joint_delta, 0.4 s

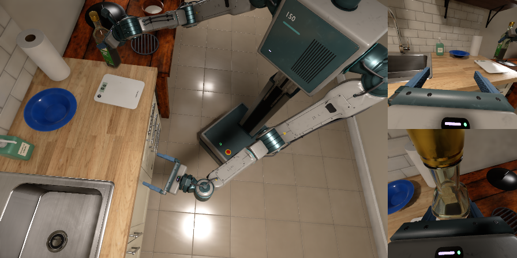R joints 16 48 101 4 -88 59, 587 -652 201, 40 -68 -62, -86 -51 0, 62. L joints 32 -10 63 -107 59 -81, 760 -55 137, 46 -89 -7, -89 -46 0, 110. Torso joints 878. Camera 785 122 934, -30 -24 -92, -76 65 8

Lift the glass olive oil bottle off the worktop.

R527391556485530350490 L499500502500500501500
